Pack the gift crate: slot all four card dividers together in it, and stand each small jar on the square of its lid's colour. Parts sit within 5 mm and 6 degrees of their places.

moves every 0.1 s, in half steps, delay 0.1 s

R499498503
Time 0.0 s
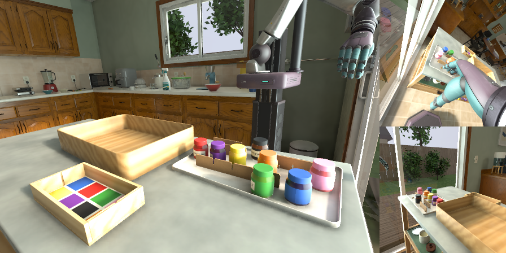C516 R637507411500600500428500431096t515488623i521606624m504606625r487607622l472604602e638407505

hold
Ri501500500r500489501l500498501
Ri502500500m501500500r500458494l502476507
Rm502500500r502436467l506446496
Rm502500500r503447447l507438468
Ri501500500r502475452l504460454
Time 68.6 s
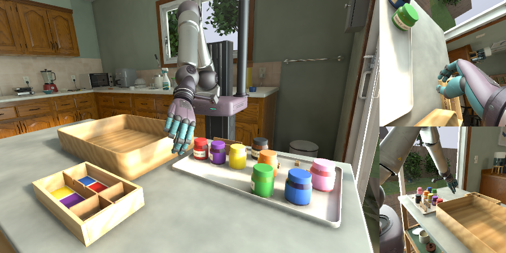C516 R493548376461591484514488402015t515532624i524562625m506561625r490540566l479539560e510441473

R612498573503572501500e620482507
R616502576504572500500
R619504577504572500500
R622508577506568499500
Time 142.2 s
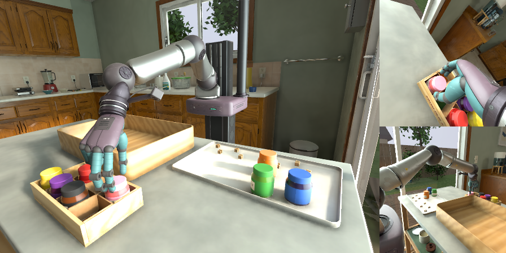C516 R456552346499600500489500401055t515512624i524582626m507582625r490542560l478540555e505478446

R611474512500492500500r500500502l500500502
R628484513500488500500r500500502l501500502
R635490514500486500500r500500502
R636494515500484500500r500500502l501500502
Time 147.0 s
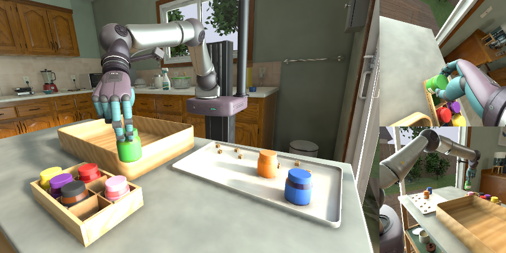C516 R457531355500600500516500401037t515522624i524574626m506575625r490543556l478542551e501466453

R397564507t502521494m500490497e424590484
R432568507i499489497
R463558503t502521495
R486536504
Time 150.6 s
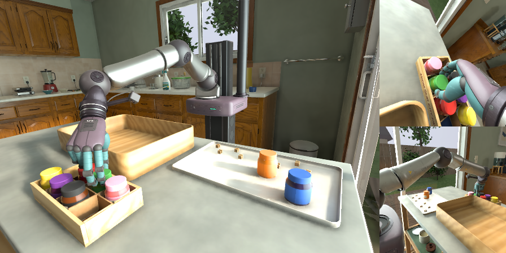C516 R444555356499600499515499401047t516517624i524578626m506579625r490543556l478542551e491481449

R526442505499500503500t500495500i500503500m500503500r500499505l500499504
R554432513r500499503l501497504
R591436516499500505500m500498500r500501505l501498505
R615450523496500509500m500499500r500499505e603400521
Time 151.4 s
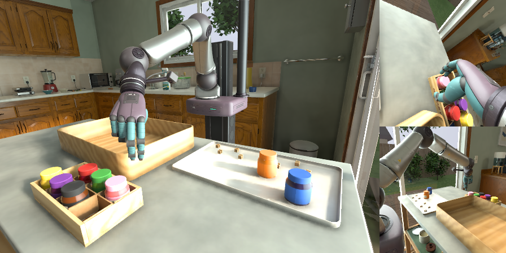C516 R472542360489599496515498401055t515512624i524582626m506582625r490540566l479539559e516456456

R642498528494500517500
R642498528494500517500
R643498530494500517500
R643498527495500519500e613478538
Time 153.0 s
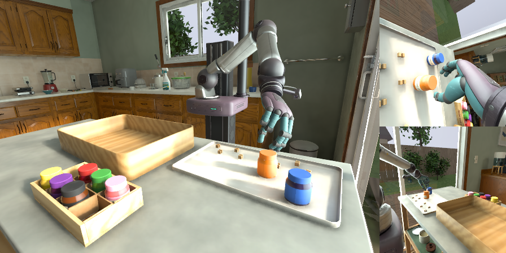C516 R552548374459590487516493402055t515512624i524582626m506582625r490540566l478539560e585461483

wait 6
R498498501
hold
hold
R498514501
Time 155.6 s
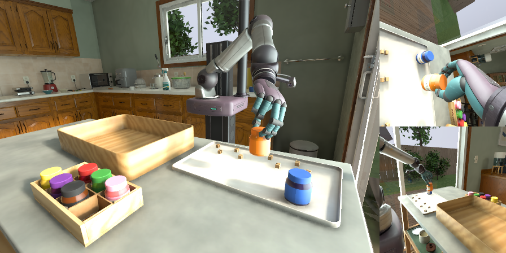C516 R542537370459590487516493402037t516522624i524574625m506573625r491540559l479539554e579455481

R366472453t501520495i499489498m500491497e409482440
R366486453t501519495i499490498r499501499e404490435
R365492451m500492498r499501499l500501499e401498437
R365494451t500520495i499489498m500491498e401506437
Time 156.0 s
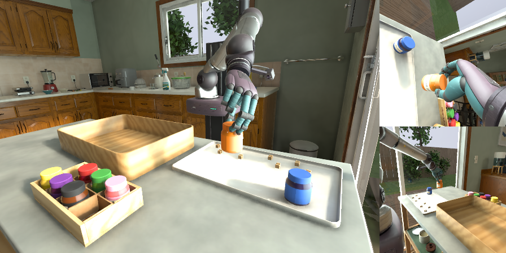C516 R521531362459590488516494402038t516521624i524574625m506574625r491541558l479540552e564452472

R363496452t501523494i499488498m500490497r500501499l500501499e402514439
R364496454497500499500t501525493i498487497m500488496r500501499e403522441
R364496454
R364496454r500502499
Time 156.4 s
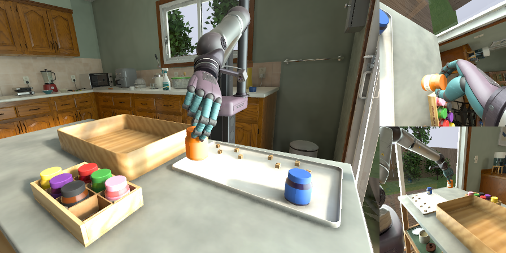C516 R496531352459590487516494402038t515521624i524574625m506574625r490542556l478541551e544454459

R363496452
R363500452t502526493
R363504452
R366510453
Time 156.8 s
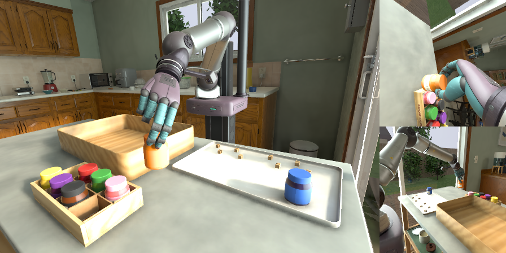C516 R474531344459591487516493402038t515521624i523574625m506573625r490543556l478541551e528463451

R369520454e392598454
R379538459
R397554467
R431560478t501525493m500489497
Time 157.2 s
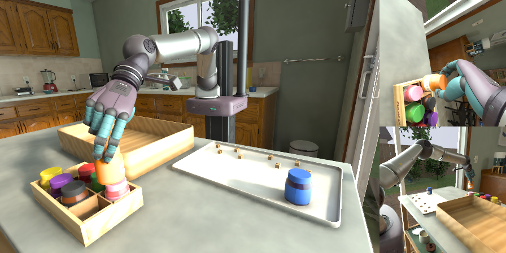C516 R453535336459591487516494402038t515521624i523574625m506573625r490543556l478541551e510479444

R462554490
R486534496
hold
R499502503
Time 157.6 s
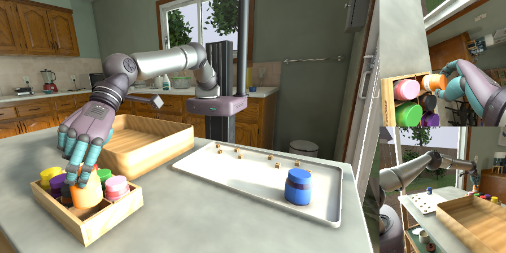C516 R446544334460591487516493402038t515521624i523574625m506574625r490543556l478541551e505486443

hold
hold
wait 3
R501498506
hold
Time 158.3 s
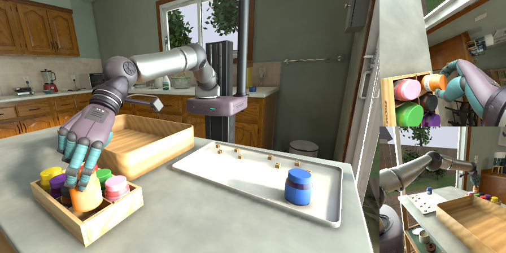C516 R446544334459590487516493402038t515521624i523574625m506574625r490543556l478541551e505486443

hold
hold
hold
R499502503
R499512503
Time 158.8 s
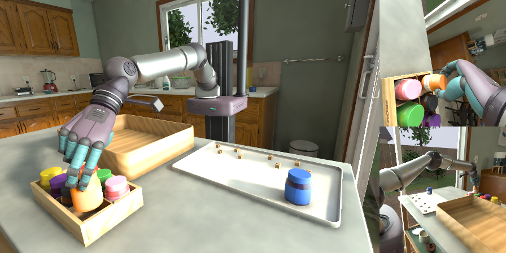C516 R446545334459590487516493402038t515521624i523574625m506574625r490543556l478541551e505486443

R499526503
R500538504
R500546504
R500546504
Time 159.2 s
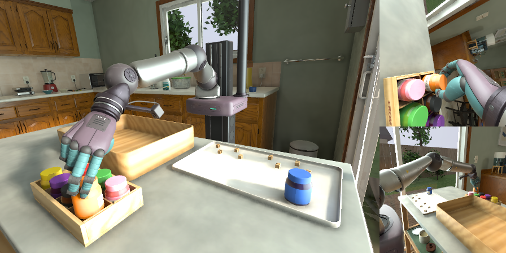C516 R446550334459590487516493402038t515521624i523574625m506574625r490543556l478541551e505488442

R500538504501500502500
R500530504
hold
hold
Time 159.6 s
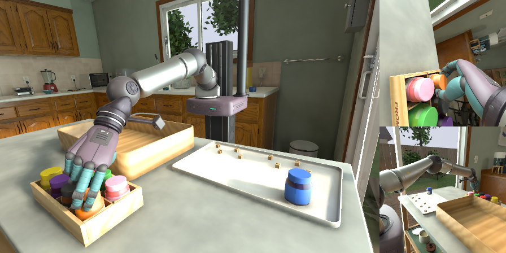C516 R446556334459590487516494402038t515521624i523574625m506574625r490543556l478541551e505491442

hold
Rt502518495i499491498m500492498
R499496503t501506499i500497500m500497500
Rt500499500i500501500m500501500
R500492504t500497500i500503500m500503500
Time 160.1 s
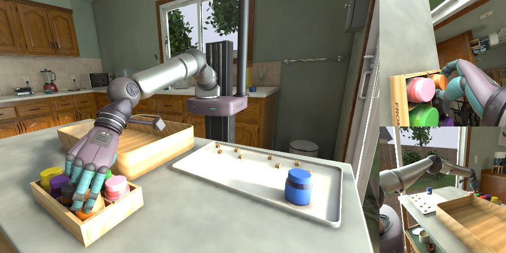C516 R446556334459590487516494402040t515520624i524575625m506574626r490543556l478541551e504491442

R500480504t499495500i500505500m500505500
R505464504t500491500i500508500m500508500r500498504l500500503
R522458506499500498500t500493500i500505500m500505500l500499503
R546460508501500497500t500496500i500501500r500498507l501498506
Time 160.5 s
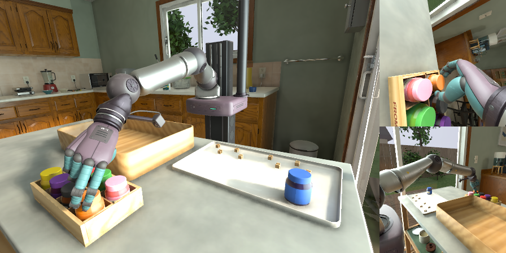C516 R447552334459590487516493402055t515513624i524582625m506582625r490542558l478541553e505488442

R580470511501500495500i500499500l500499504e564452502
R610476514502500492500r500500502l500500503e584446504
R627484516505500488500t500501500r500500502l500500502
R636488518505500485500r500500502
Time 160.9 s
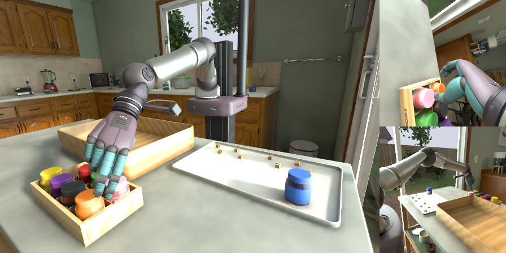C516 R463548336463592488516494402055t514512624i524582625m506582625r490541563l478540557e517479443

R637492517506500483500
R640494518505500481500r500500502l500500501
R640496518507500480500
R640496518507500480500r500499501
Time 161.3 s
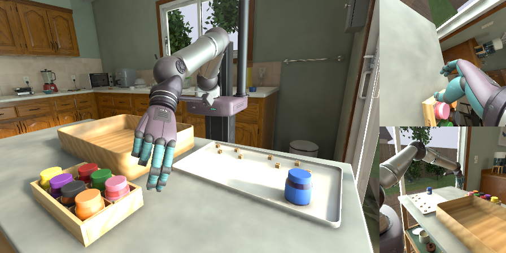C516 R486548338472596491516495401055t515512624i524582625m506582625r490541565l478540559e529472446

R639498516507500480500
R639498516507500480500l501499501e567488516
R639496516507500480500
R639496516507500480500
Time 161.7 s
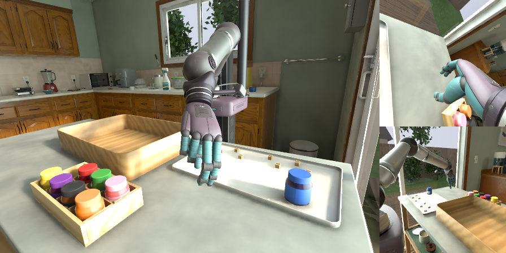C516 R506548340481598494515497401055t515512624i524582625m506582625r490540566l479539559e537469448

R639498516507500480500
R637498517506500483500
R639498516506500483500
R639498516504500484500
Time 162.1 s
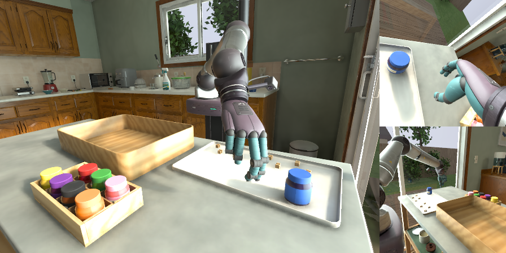C516 R529548342492600498515499401055t515512624i524582625m506582625r490540566l479539560e547468451

R635502516504500486500e559508519
R625506515e561514518
R598512512501500495500e551518512
R566514510
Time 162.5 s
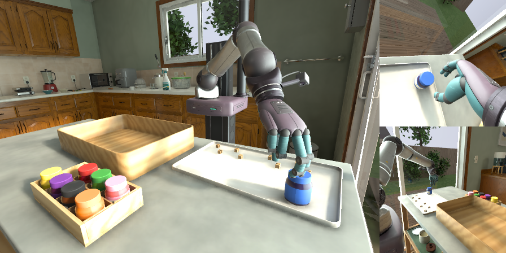C516 R553549345499600500515500401055t515512624i524582625m506582625r490540566l479539560e558469455

R535512508
hold
hold
hold
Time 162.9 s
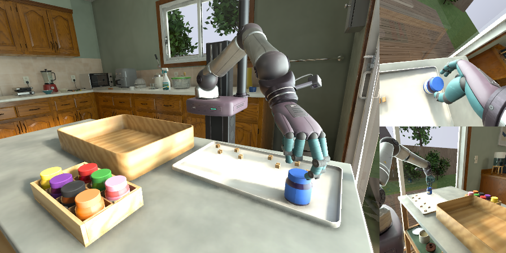C516 R557551345500600500515500401055t515512624i524582625m506582625r490540566l479539560e561470455

R501512502
R501524502t500506500i500494500m500494500
R501534502t501503500i500498500m500498500
R501532502t501515498i500493499m500493498r500500498l500501498
R499522503t500504500i500495500m500495500r499500500l500501500
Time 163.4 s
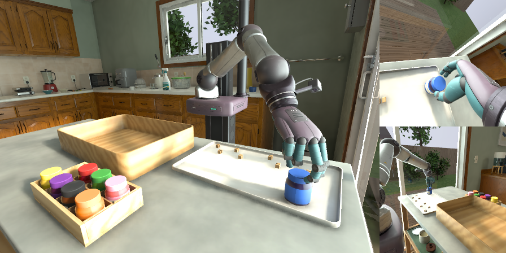C516 R558554345500600500515500401048t515516624i524578625m506578625r490540566l479539560e561471454

Rt500499500r500500501
Rt500505500i500497500m500498500r500500501l500500501
R500500504t502521495i499492498m500492497r500501498l500500498
R499484503t503535489i499486497m500487495r500500497
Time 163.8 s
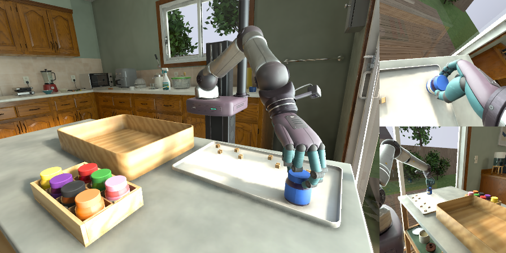C516 R558557345500600500515500401041t515519624i524574625m506575625r490540566l479540560e561472454

R499464503t503535488i498485496m499485495r500500497l501500497
R490432503t503535488i498482496m499482495r500500497l501501498
R481406507r500500497l501501498
R458390511t503533489r500500497l500500498e482454520
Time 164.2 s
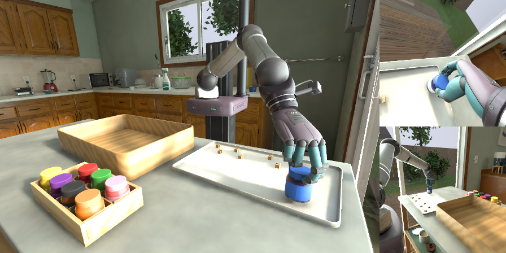C516 R557551345500600500515500401037t515523624i524574625m505575625r490540562l479540556e560468456

R434388518t503531490i498484497m500484495r500500497l500500498e470448520
R406402522t502528492i498486497m500486496l500500498e459448517
R388422526t502524493i499488497m501488496r500501497l500501498e447450512
R375446529t501522495i499489498m501489497l500501498e441458507
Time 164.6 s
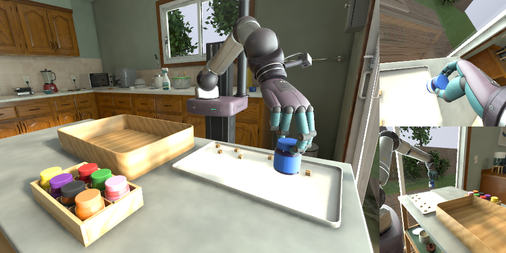C516 R546534347500600500515500401037t515522624i523574625m505575625r490540559l479540554e554459459

R368466531t501520495i499490498m500490497l500501498e437466502
R363480531t501519495i498491498r500501499l500501498e432472498
R361490532t501519495m500491497e431478496
R361496532t501520495i499491498r499501499e429486493
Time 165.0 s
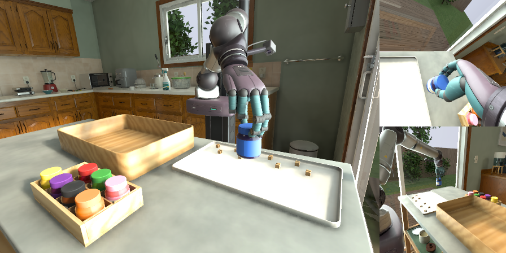C516 R525529352500600500515500401038t515522624i524574625m506575625r490541557l478542551e543454460

R361496532t502523494i499489498m500489497r499501499e429490493
R361498532t502526492i499487497m500487496e428496491
R361496532r500501499e427500490
R360496531500500500500e426506488
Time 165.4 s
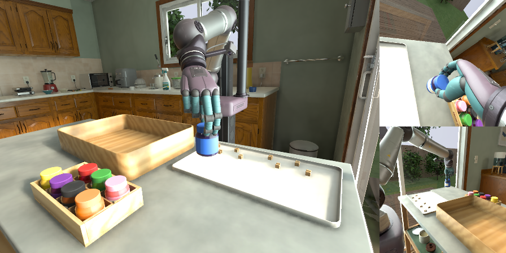C516 R505529356500600500515500401038t515522624i524574625m506575625r490542556l478542551e535452459

R360496531e424512489
R361498532e421516488
R360498533e420520489
R360496533t502525493e418524490
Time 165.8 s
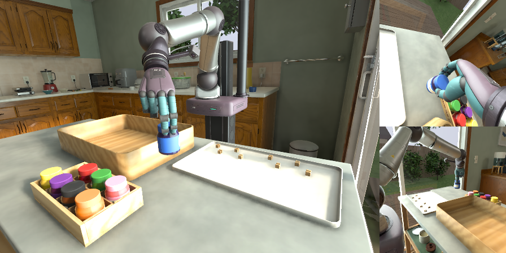C516 R483529360500600500515500401037t515522624i524574625m506575625r490543556l478542551e523453458

R360496533e415530489
R361498532t502523494i498488498m500488497e412534491
R361498532e408540493
R361500532e404548494
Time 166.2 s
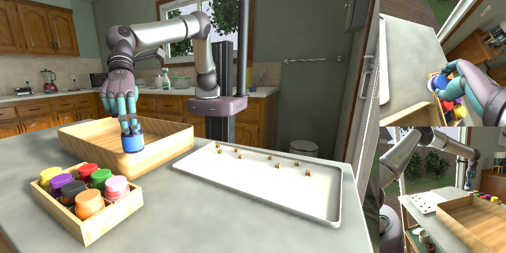C516 R457529366500600500515500401038t515522624i524574625m506575625r490543556l478542551e505459456

R361504532t502522495i498489498m500489497
R363516531t502521495i498490498
R368528531t502520495
R382548527m500490497
